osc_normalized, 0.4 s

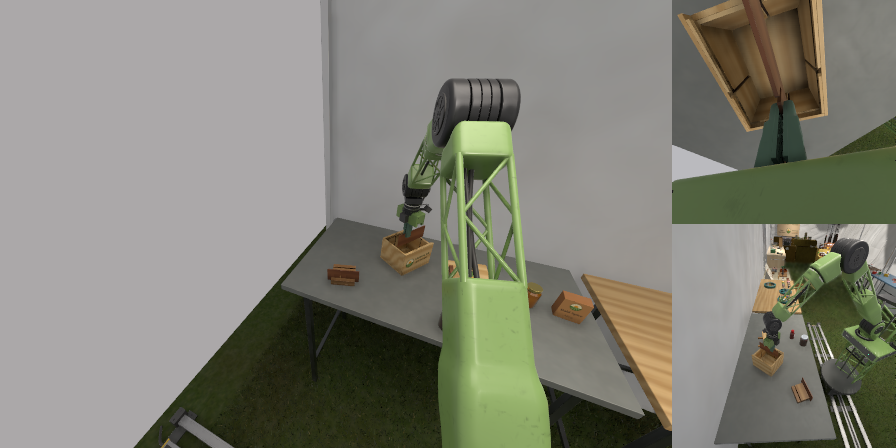R 904 -58 153, 0 0 -100, -83 -56 1, 3. Base. Camera 29 200 775, 84 5 -54, 5 -100 0

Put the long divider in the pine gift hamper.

[-0.020, 0.025, -0.113, 0.000, 0.000, 0.000, 1.00, 0.000, 0.000, 0.000]
